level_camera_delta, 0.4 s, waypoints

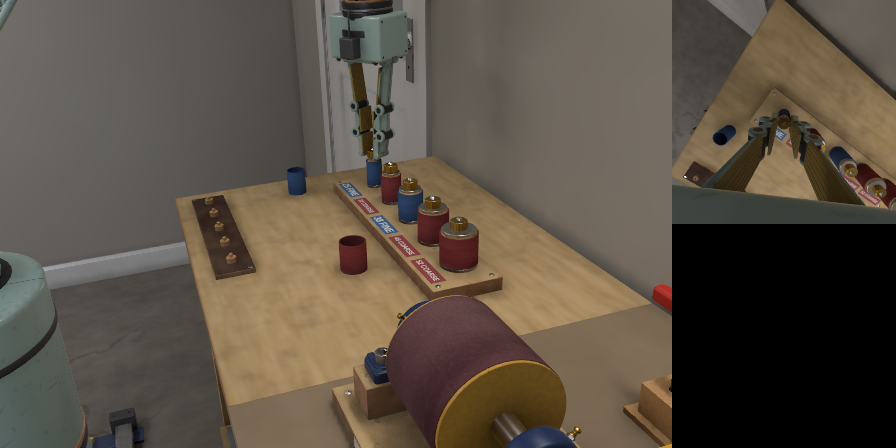R 46 392 1243, 0 100 0, 72 0 -69, 24. Base. Camera 1300, -3 41 91, 100 6 0

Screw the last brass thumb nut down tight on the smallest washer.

R500500500500500500511 B500500500
